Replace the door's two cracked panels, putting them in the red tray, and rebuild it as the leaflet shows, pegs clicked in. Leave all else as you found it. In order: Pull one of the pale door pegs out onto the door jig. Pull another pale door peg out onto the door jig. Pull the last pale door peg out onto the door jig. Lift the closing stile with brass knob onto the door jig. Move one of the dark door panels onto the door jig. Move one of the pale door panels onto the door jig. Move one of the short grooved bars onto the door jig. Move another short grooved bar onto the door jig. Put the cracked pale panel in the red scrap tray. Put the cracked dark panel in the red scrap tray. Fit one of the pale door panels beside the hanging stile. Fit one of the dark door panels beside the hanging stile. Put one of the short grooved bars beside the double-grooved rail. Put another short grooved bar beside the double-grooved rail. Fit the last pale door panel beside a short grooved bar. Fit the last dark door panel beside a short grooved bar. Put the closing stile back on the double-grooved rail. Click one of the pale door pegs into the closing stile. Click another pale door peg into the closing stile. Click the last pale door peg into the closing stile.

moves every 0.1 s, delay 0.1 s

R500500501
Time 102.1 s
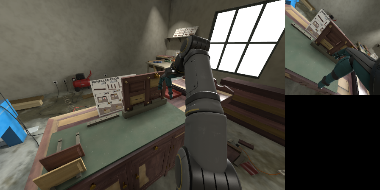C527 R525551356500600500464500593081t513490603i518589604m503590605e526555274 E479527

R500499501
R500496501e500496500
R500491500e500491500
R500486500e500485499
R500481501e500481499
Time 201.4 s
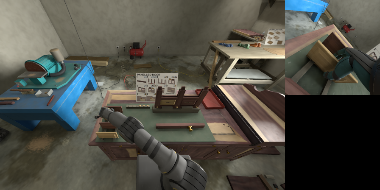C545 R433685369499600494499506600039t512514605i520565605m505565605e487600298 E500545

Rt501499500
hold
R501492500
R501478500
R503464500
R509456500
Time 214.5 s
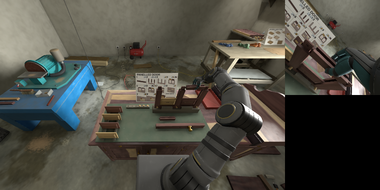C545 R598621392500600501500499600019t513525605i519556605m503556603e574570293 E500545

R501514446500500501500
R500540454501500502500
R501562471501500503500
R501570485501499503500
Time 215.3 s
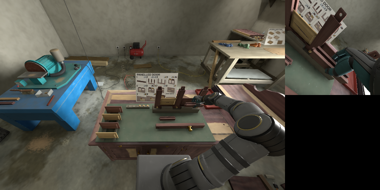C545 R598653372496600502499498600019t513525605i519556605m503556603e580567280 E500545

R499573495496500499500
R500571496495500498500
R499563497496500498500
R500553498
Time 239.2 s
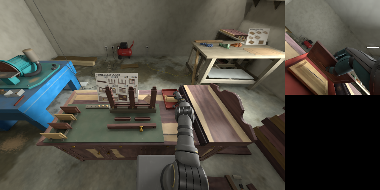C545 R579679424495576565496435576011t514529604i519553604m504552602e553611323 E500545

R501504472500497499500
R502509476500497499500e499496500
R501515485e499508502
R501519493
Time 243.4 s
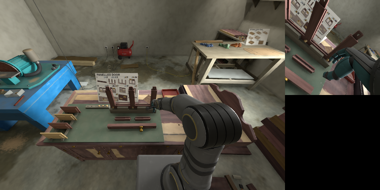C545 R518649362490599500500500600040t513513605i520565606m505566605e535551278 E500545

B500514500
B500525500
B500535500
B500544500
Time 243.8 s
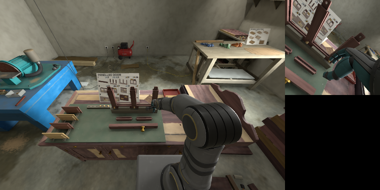C545 R518649362490599500500500600040t513513605i520565606m505566605e534551278 E500545

B500552500
B500559500
B500565500
B500570500
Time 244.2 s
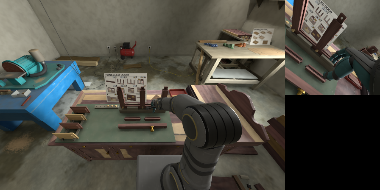C545 R518649362490599500500500600040t513513605i520565606m505566605e534551278 E500545

B500572500
B500573500
B500572500
B500570500
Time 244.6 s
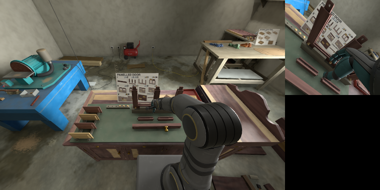C545 R518649362490599500500500600040t513513605i520565606m505566605e531551278 E500545

B500566500
B500561500
B500554500
B500546500
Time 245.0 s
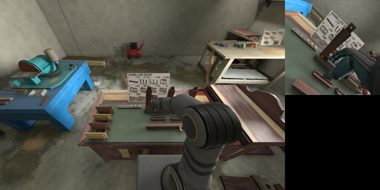C545 R518649362490599500500500600040t513513605i520565606m505566605e535551278 E500545

B500537500
B500527500
B500516500
hold
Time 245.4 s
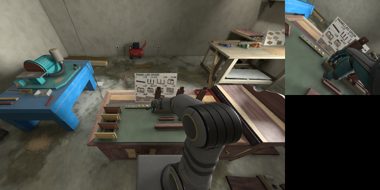C545 R519649362490599500500500600040t513513605i520565606m505566605e535551278 E500545

hold
hold
R500500500500499500500
hold
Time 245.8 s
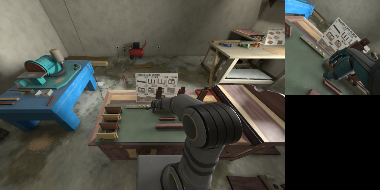C545 R518649362490599500500500600040t513513605i520565606m505566605e534551278 E500545

hold
hold
R486502495499499501500
R471505489497498502500
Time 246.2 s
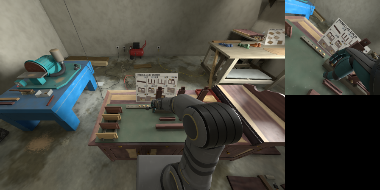C545 R518649362490599500499500600040t513513605i520565606m505566605e535551278 E500545

R453508482496496503500
R444510478495496503500
R438511476495496503500
R436512475495497503500
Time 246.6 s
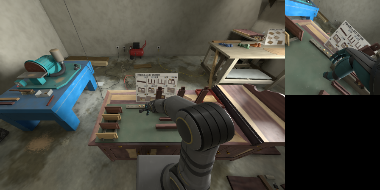C545 R504651357487599496496504600040t513513605i520565606m505566605e530551277 E500545

R435511475496497503500
R436511474
R436511474
R436511474
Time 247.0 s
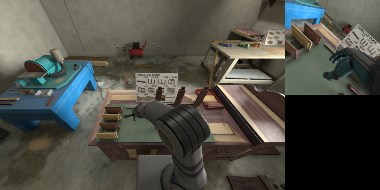C545 R484655349485598490493509599040t513513605i520565606m505566605e518553276 E500545

R435511474502501499500
R436511474503503498500
R435510473505504498500
R437511474506504497500
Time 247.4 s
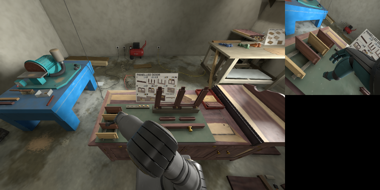C545 R458660338486599491494508600040t513513605i520565606m505566605e502560267 E500545

R443514476506504497500
R452517480505503498500
R470520487503502499500
R485520494
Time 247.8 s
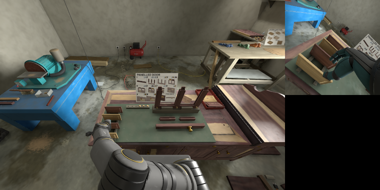C545 R437665330489599499499501600040t513513605i520565606m505566605e488572257 E500545

R497514499
R500507501
R501501501
hold
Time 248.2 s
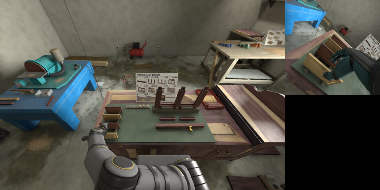C545 R433670328490599500500500600040t513513605i520565606m505566605e484578256 E500545

hold
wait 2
R501510500t500505500i500495500m501495500
R501520500
R501529501t500501500i500499500m501500500
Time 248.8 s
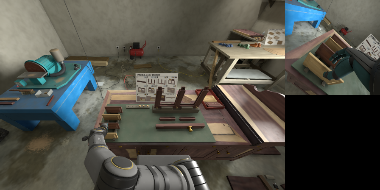C545 R433672328490599500500500600035t513515605i520563606m505563605e484578256 E500545

R501530501t500505499i500496499m500498499
R502526501t500501500i500499500m500499500
R502520501
R501511500i500501500
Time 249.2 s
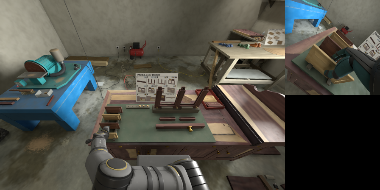C545 R433682328490599500500500600029t513518604i520560605m506561605e480585256 E500545

R500505500
hold
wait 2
Rt500507501i498496501m498496501
Rt501514498i499492498m498492497
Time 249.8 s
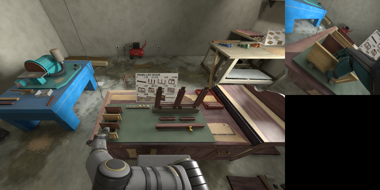C545 R433684328489599500500500600030t513518605i520560605m506561605e479587256 E500545

Rt502515497i499492498m498492497
Rt502515496i499492498m499492497
Rt502514495i499492497m500492496
hold
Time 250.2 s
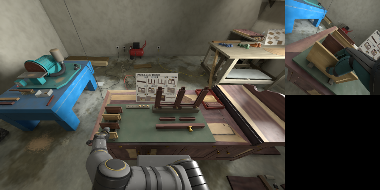C545 R433684328490599500500500600012t514529604i519554604m503554603e479587256 E500545

Rt501514495m500492496
hold
Rt501515495
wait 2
R502485501
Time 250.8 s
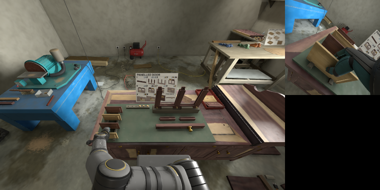C545 R433685328490599500499500600011t513529604i519553604m503552602e479587256 E500545

R505471502
R518459508498499500500
R534457515496499500500
R550458523495498500500
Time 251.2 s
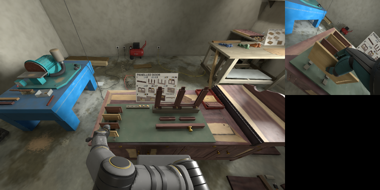C545 R435677329489599500499500600011t514529604i519553604m503552602e482581256 E500545

R558461526494497499500
R562463527494497499500
R562463527494497499500
R563463527494497499500
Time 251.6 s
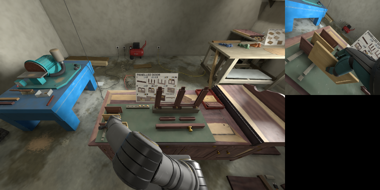C545 R453662337490599493496507600011t514529604i519553604m503552602e496564265 E500545

R563463527494497499500
R563463527495497500500
R563463526496498500500
R563463526
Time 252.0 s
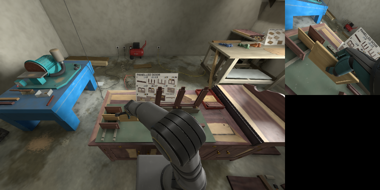C545 R476649346491599486492514599011t514529604i519553604m503552602e517553273 E500545

R563464526498499500500
R562464526
R562464526500500500500
R563463526502501500500
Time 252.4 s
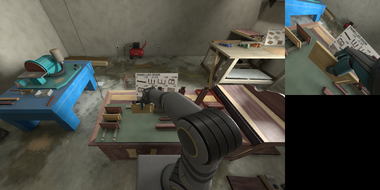C545 R501635356490598483491516598011t514529604i519553604m503552602e530550272 E500545

R563463526504502500500
R563463526504502501500
R563464526505503501500
R563464526505503501500
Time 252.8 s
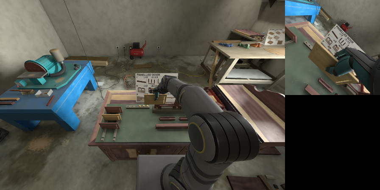C545 R523622366489599487493512599011t514529604i519553604m503552602e535549271 E500545

R562464526505503501500
R559466528504502501500
R554470532504502501500
R540479539504502500500
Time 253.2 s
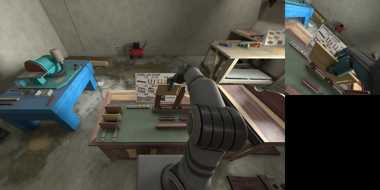C545 R545609375487599493496507600011t514529604i519553604m503552602e536550276 E500545

R526489543
R512497540e495521542
R504501532
R500502519
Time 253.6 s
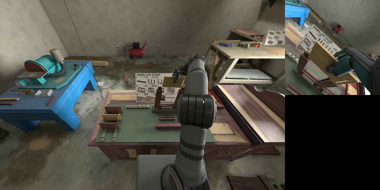C545 R554605388487599496497504600011t514529604i519553604m503552602e535556291 E500545

hold
hold
R501499500
hold
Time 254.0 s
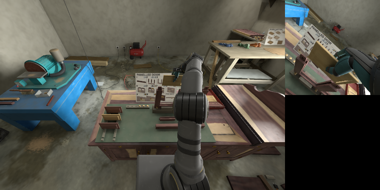C545 R554606393487599496498504600011t514529604i519553604m503552602e534559296 E500545

hold
hold
R500500500500497500500
R501500501499494500500
R501503501
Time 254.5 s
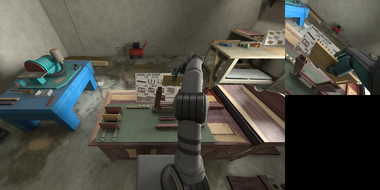C545 R554605393487599496497504600011t514529604i519553604m503552602e534559296 E500545

R501506501
R500511500
R501515499
R501516500
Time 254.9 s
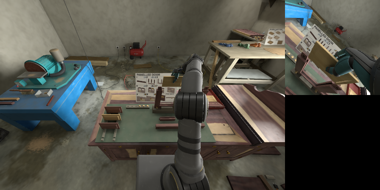C545 R554608393487599495492504600011t514529604i519553604m503552602e535560297 E500545

R501516499
R500512500
R500508500
hold
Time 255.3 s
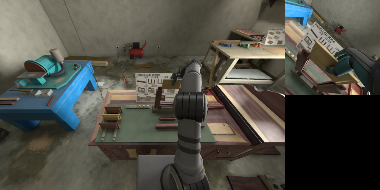C545 R554614393487599495492505600011t514529604i519553604m503552602e535560298 E500545

hold
hold
R501500499500499500500
hold
R501502499
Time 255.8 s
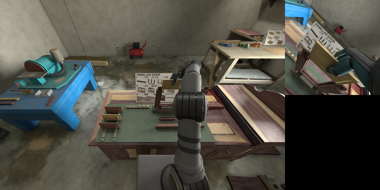C545 R554615393488599495492504600011t514529604i519553604m503552602e535560298 E500545

R500503500
R500506500
R500506500
R501505500
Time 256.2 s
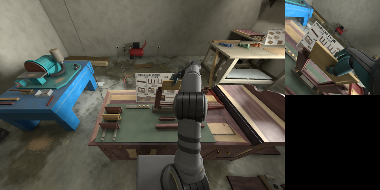C545 R554616393488599494492504600011t514529604i519553604m503552602e535560298 E500545

hold
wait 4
R500499500
hold
hold
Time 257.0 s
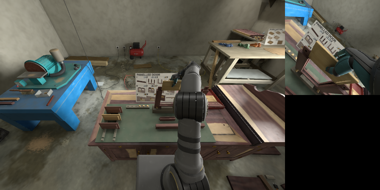C545 R554617393488599495492504600011t514529604i519553604m503552602e535561298 E500545

R500513500
R500526500
R500538500
R500541500
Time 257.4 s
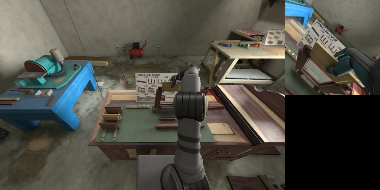C545 R554620393488599495491504600011t514529604i519553604m503552602e535561299 E500545

R500542500
R501543499
R501543500500500501500e501511513
R500543499
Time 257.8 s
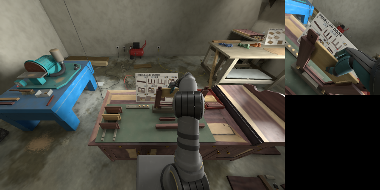C545 R554636393488599494491504600011t514529604i519553604m503552602e536563302 E500545

R500543500
R500542500
R501537500
R501531500
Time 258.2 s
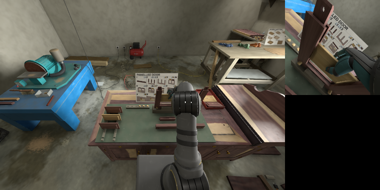C545 R553650393487599494491505600011t514529604i519553604m503552602e537568307 E500545

R500523499
R500516500
R500509500
hold
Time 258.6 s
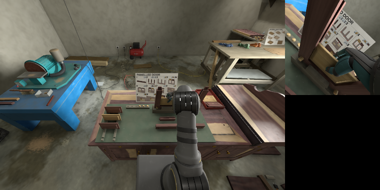C545 R554662393487599494491505600011t514529604i519553604m503552602e539572310 E500545

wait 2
Rt500508498i500496499m500497499
Rt499500500i500499500m500499500
Rt500499500i500501500m500501500
R501497499t500499500i500502500m500502500
R501484499t500499500i500503500m500503500
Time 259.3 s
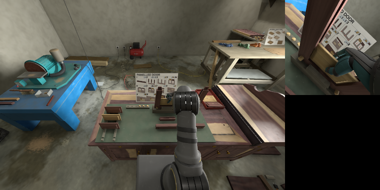C545 R553663393487599494492504600013t514527605i519554604m503552602e539572310 E500545

R501468498t500498500i500503500m500503500
R500457490t500496500i500503500m500503500
R500457478t500493500i500503501m501504502
R494469459t499494500i501503501m502503502
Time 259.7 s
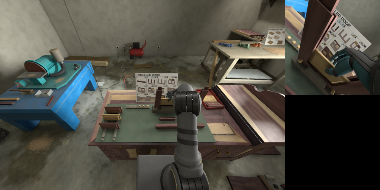C545 R554654392487599495491504600019t514525605i519557604m502556602e538568306 E500545

R485484445498500500500t499495500
R464499447496499499500m502502501
R445506460494498498500
R431510475493498498500e476492480
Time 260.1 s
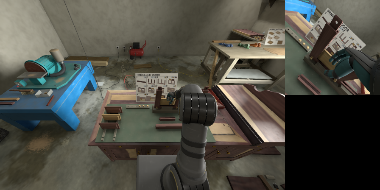C545 R548646376487599494492505600028t513519605i520560605m505559604e536556292 E500545

R427511482493498498500e472498488
R426512485494498498500
R426511485495499498500
R425511485496499498500
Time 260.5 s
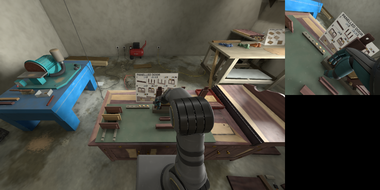C545 R523650367490598486489513599029t513518605i520560605m505560605e527554286 E500545

R425511484497500498500
R425511484
R426511484500501498500
R426510484502502498500e451519480
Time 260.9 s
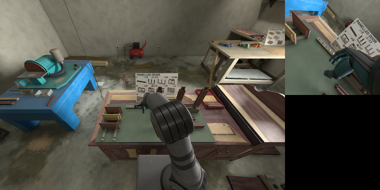C545 R496654362493598482489518598029t513518605i520560605m505560605e515557283 E500545

R426510484504503498500e447525474
R425510483506503498500e448531469
R426511483508504498500e451537467
R426511483508504498500e454543466
